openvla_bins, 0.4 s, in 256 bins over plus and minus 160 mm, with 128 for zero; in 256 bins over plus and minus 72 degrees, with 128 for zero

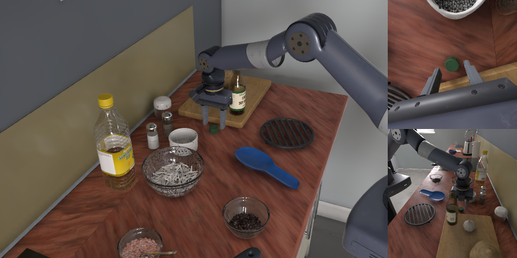R 66 -21 1335, 5 83 55, -88 -23 42, 51. Camera 757, -5 -83 -55

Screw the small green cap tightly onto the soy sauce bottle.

128 135 131 128 128 128 112
